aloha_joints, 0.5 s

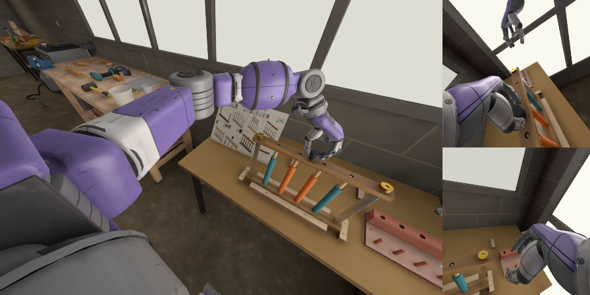R joints 127 65 -117 126 56 -74 112, 466 -252 376, 19 23 -95, 76 -64 0, 44, tips 15 17 124, 24 76 125, 6 76 126, -10 40 66. L joints 95 25 -86 71 108 -60 -39, 534 1 322, 0 -1 -100, -18 98 0, 27, tips 16 -26 124, 24 -68 125, 6 -68 124, -10 -42 57. Torso joints 527. Base. Head 37 44. Camera 85 49 667, 58 43 -70, 60 -80 0
[1.666, 0.431, -1.500, 1.246, 1.879, -1.046, -0.683, 0.28, 0.016, -0.026, 0.124, 0.024, -0.068, 0.125, 0.006, -0.068, 0.124, -0.010, -0.042, 0.057, 2.210, 1.136, -2.041, 2.193, 0.983, -1.298, 1.960, 0.46, 0.015, 0.017, 0.124, 0.024, 0.076, 0.125, 0.006, 0.076, 0.126, -0.010, 0.040, 0.066, 0.527, 0.000, 0.000, 0.000, 0.638, 0.770]

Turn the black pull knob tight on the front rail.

[1.786, 0.506, -1.692, 1.573, 1.347, -0.865, 0.433, 0.34, 0.016, -0.024, 0.124, 0.024, -0.071, 0.125, 0.006, -0.070, 0.124, -0.010, -0.042, 0.057, 2.209, 1.136, -2.042, 2.191, 0.984, -1.297, 1.959, 0.47, 0.015, 0.017, 0.124, 0.024, 0.076, 0.125, 0.006, 0.076, 0.126, -0.010, 0.041, 0.065, 0.527, 0.000, 0.000, 0.000, 0.638, 0.770]
